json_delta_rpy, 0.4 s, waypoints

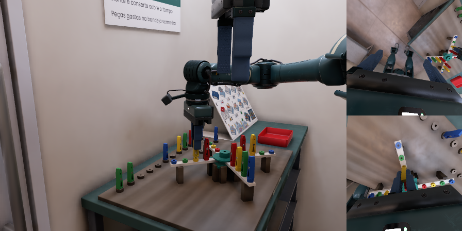R 439 -320 123, 1 -1 -100, 25 -97 1, 11. L 416 34 362, 0 0 -100, 0 -100 0, 110. Base. Camera 492 433 387, 2 -97 -23, -100 -1 -1

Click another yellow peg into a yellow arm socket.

{"right": {"position": {"x": -0.4, "y": 0.1, "z": -10.3}, "grip": 0.00}, "left": {"position": {"x": 0.1, "y": -0.1, "z": -0.1}}}
